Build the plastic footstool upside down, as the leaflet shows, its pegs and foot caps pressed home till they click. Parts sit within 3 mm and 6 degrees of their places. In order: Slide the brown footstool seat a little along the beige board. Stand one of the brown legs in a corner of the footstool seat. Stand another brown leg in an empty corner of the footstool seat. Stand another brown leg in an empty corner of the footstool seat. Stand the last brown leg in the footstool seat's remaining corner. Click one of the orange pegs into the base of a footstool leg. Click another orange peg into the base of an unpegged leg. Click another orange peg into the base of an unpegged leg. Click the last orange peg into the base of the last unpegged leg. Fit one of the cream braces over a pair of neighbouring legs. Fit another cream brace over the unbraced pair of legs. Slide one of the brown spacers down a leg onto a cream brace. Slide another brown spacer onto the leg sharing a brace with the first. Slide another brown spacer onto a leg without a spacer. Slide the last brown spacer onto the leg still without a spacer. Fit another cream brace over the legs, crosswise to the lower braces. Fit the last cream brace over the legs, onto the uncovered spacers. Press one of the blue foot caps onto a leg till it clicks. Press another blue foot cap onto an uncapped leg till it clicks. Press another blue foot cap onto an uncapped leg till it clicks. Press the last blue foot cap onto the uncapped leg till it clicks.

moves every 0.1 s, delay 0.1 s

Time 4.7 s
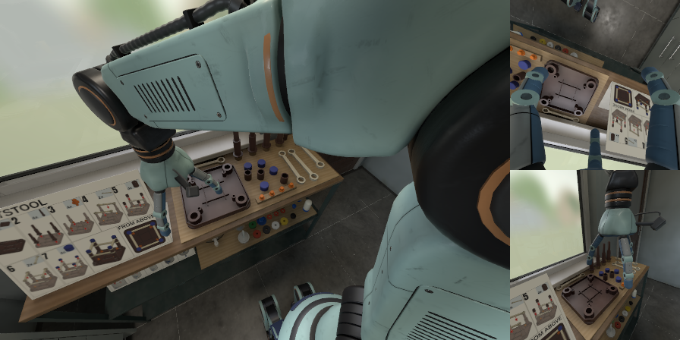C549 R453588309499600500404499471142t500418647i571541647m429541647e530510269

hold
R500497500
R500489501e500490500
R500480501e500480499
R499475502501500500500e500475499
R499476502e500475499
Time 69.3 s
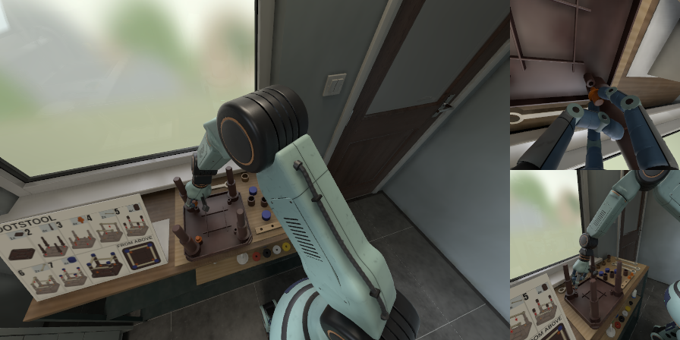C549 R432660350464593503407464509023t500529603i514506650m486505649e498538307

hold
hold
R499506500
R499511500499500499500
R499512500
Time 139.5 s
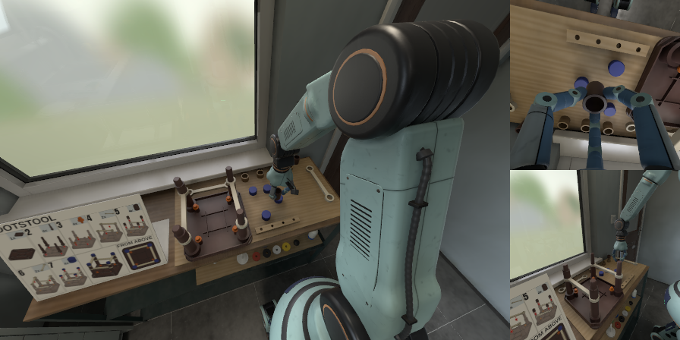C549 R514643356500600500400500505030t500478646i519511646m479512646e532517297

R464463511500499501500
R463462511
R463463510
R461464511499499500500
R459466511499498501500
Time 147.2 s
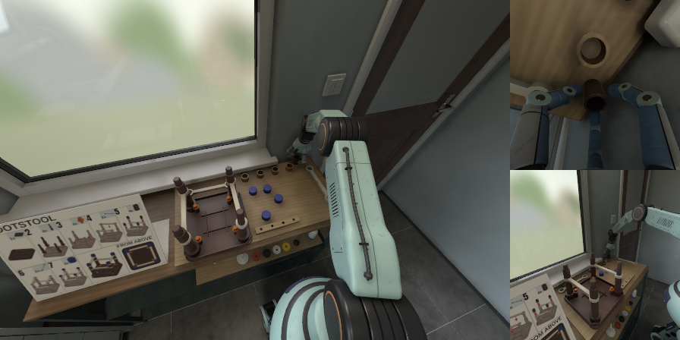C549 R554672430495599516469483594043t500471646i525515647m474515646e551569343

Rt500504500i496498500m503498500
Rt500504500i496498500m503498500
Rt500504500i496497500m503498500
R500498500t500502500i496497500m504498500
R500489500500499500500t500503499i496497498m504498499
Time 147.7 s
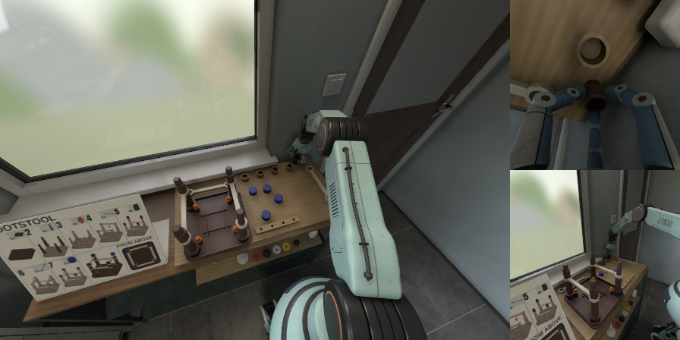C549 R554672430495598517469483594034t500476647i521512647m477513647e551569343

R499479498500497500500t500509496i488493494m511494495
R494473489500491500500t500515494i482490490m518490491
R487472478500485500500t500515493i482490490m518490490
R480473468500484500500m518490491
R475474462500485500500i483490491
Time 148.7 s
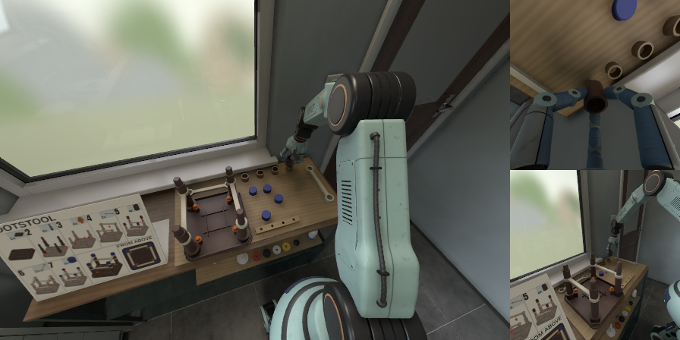C549 R536646400489598514432482572030t500478646i519512646m479512646e542531319

R473478458499487500500
R472478458499487500500
R472478458499487500500
R473477458498486500500
R473477459498486500500
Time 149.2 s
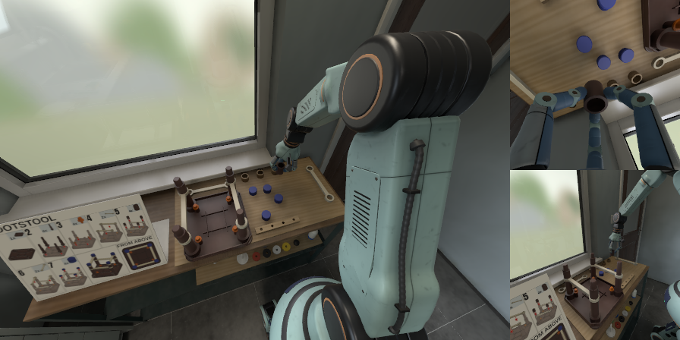C549 R520634376486598511417483553030t500478646i519512646m479512646e538518300

R473478460499487501500
R473478459499487501500
R472477458499487500500i484489491
R472477458499487500500
R471478458499487500500
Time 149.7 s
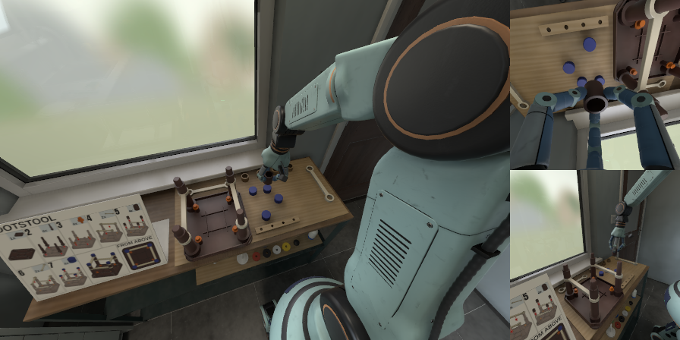C549 R506622353484599507406483531030t500478646i519512646m479512646e537509279

R471479458499486500500
R472481458499486501500
R472482458499485501500
R473485460499484500500
R476488464499483500500
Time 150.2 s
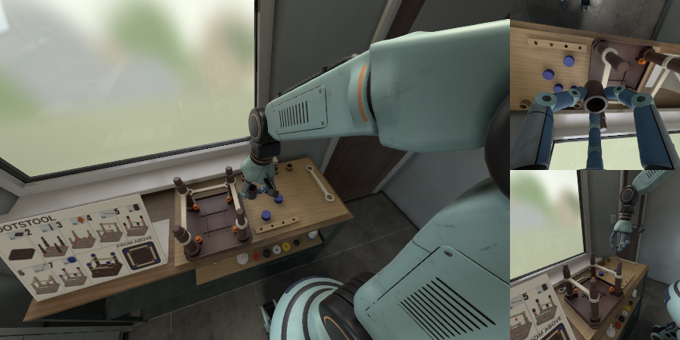C549 R490611330483599503402483505030t500478646i519512646m479512646e542506263

R484495477499485500500
R492500489499489501500
R496501497499494501500
hold
R500500500499500500500
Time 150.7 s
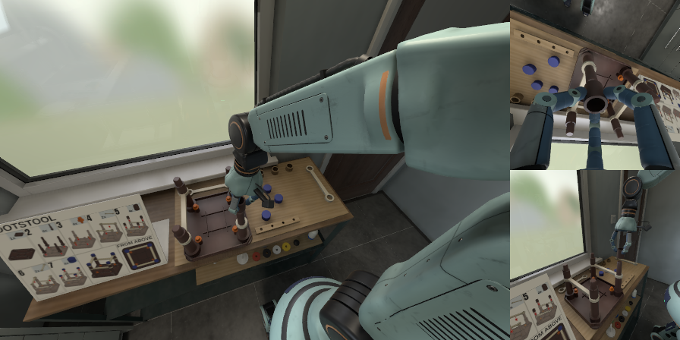C549 R484609321483599499403483485030t500478646i519512646m479512646e543506262

hold
R500501500
R499508500501500498500
R499516500502500496500
R499517500
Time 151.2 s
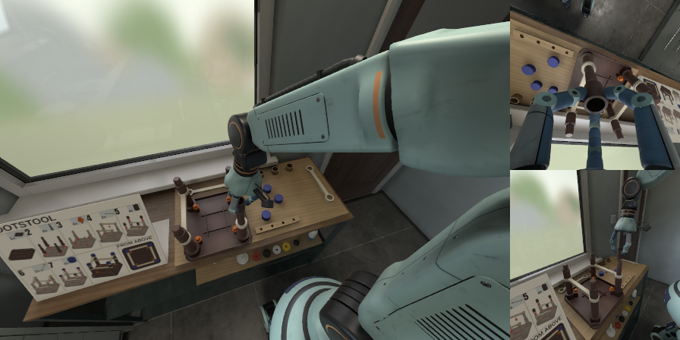C549 R484612321485599499402485485030t500478646i519512646m479512646e541506264

R499515499
R500519499
R500526500i485488492m518491492
R500530500
R501532500
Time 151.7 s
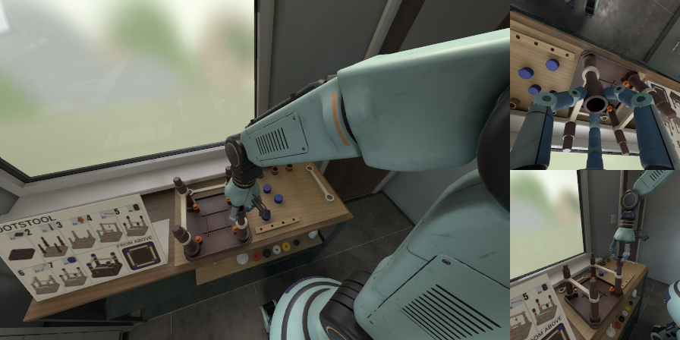C549 R484624321487599500402487485030t500478646i519511646m479512646e536507270

R501527500
R500518499
R500508499
hold
hold
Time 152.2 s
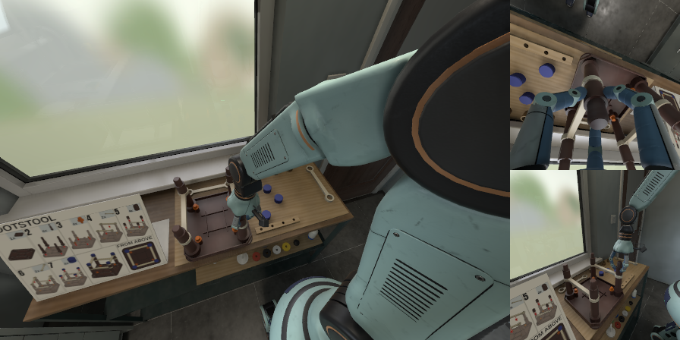C549 R484634321486599500402487485030t500478646i520511646m479512646e532509275

Rt500510496i488492494m513492494
Rt500504498i496497498m505497498
Rt500499500i501500500m499501500
Rt500497500i503501500m498502500
Rt500496500i504502500m497502500
R500501500
Rm498501500
R500500500t500498500m499500500
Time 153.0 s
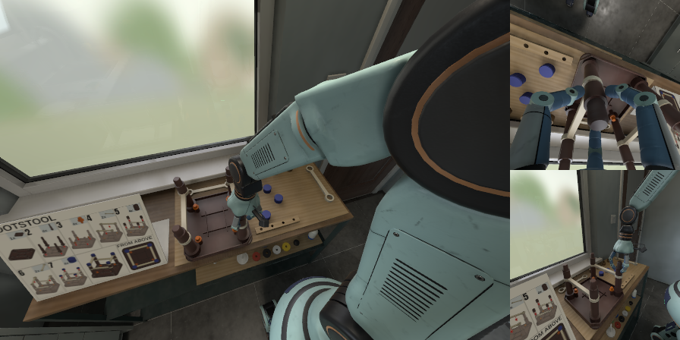C549 R484634321486599500402487485039t500473646i524513646m475515646e532509276

Ri501501500
Rt500498500i501501500
hold
Ri501501500
hold
R500498500
R500488500
R500477500
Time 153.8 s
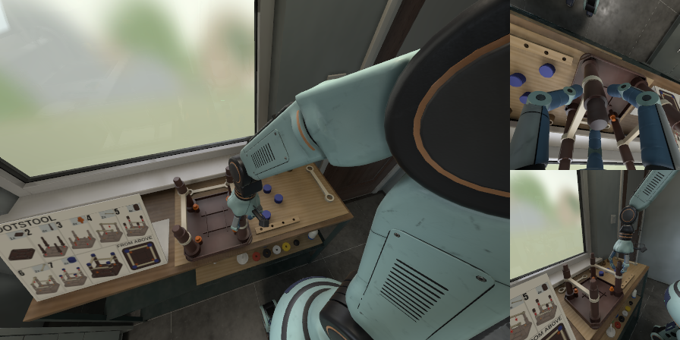C549 R484632321486599500402487485043t500471646i526515646m475514646e533508274

R500469500500501500500
R498466501500504499500
R493474503500509499500
R486484506500515499500
R478492512500518498500
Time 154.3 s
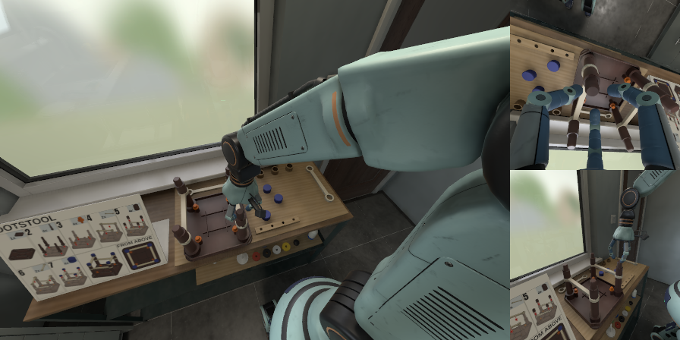C549 R481618322488599502401488498043t500471646i526515646m475514646e538507268

R473497518500518498500
R470502526499517498500
R469507534499517499500
R470511539500517499500
R473514541500516499500
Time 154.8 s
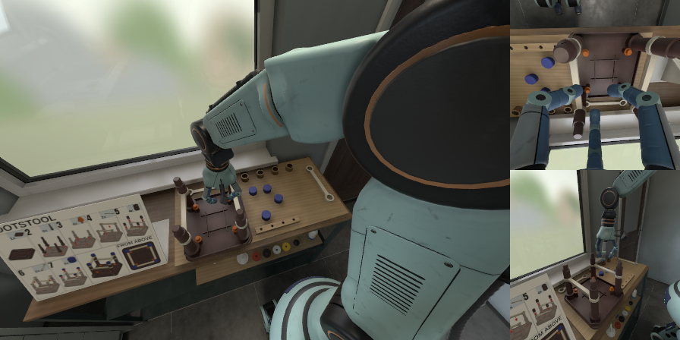C549 R465619337493600504405492531043t500471646i526515646m475514646e523513282

R476517542500514500500
R479519543500513500500
R481521544500514499500
R482523543501514499500
R483525541501513500500
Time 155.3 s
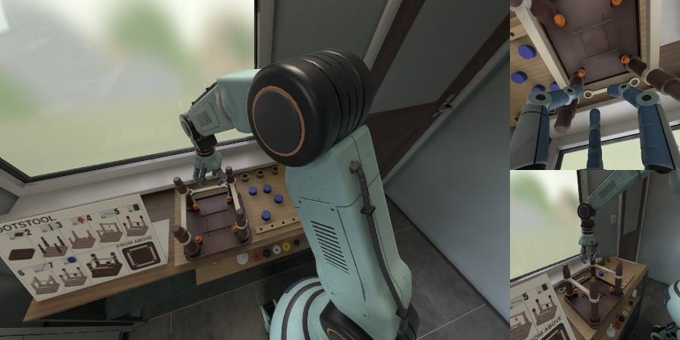C549 R453630360496600504417495556043t500471646i526515646m475514646e508527301

R484527541500514500500
R484530540500515500500
R483533537500515500500
R482535531500516500500
R481536524500517500500
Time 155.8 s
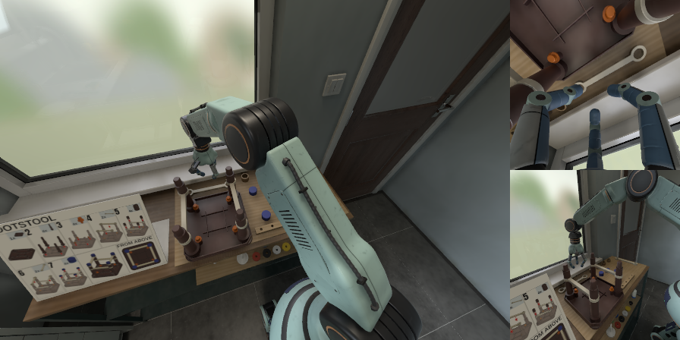C549 R444647380499600503436497577043t500471646i526515646m475514646e497550317

R481537515500518500500
R482536507500518500500
R484534499499517500500
R486530495499516500500
R491523495500513500500
